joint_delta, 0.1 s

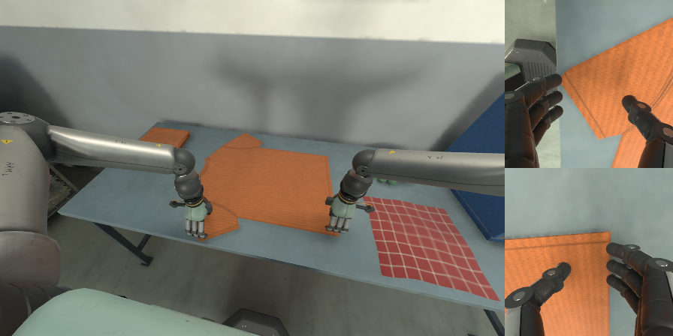R joints 99 32 -126 93 -59 7 -30, 539 -222 52, -3 0 -100, -100 -1 3, 44, tips 0 -32 145, 23 30 146, 0 30 146, -23 30 146. L joints 99 52 -124 118 -63 -6 -26, 420 271 56, -3 -1 -100, 100 2 -3, 75, tips 0 52 145, 23 -41 147, 0 -41 147, -23 -41 147. Torso joints 764. Base. Head 12 45. Camera 135 17 693, 69 15 -71, 21 -98 0

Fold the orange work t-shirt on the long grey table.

R483496497490511490496501t500500500i500500500m500500500r500500500 L481495497487514487492481t500490500i500511500m500511500r500511500 B500500500
